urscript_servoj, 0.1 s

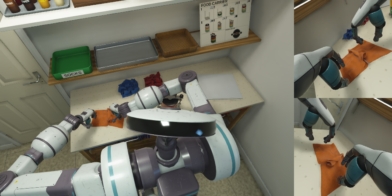R joints 90 16 -106 108 28 -67 85, 582 188 880, 5 3 -100, 91 42 6, 45, tips 21 25 153, 30 90 154, 6 91 155. L joints 57 78 -69 113 58 -30 18, 589 378 878, 6 -2 -100, -89 45 -7, 45, tips 21 -25 153, 30 -90 155, 6 -91 154. Torso joints 530. Base. Camera -127 113 2036, 56 -14 -81, -27 -96 -2
servoj([1.5794, 0.2869, -1.8457, 1.8854, 0.4854, -1.1685, 1.4876]) # right
rq_move(159) # right
set_thumb([0.021, 0.025, 0.153]) # right
set_index([0.030, 0.090, 0.154]) # right
set_middle([0.006, 0.091, 0.155]) # right
servoj([1.0031, 1.3656, -1.2017, 1.9762, 1.0095, -0.5315, 0.3194]) # left
rq_move(159) # left
set_thumb([0.021, -0.025, 0.153]) # left
set_index([0.030, -0.090, 0.155]) # left
set_middle([0.006, -0.091, 0.154]) # left
set_torso([0.530])
set_base([0.000, 0.000, 0.0000])

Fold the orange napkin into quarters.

servoj([1.5481, 0.2675, -1.8333, 1.9034, 0.4590, -1.3193, 1.6035]) # right
set_thumb([0.022, 0.025, 0.153]) # right
servoj([1.0463, 1.3585, -1.2371, 1.9144, 1.2890, -0.5006, -0.0350]) # left
set_base([0.000, 0.000, 0.0001])
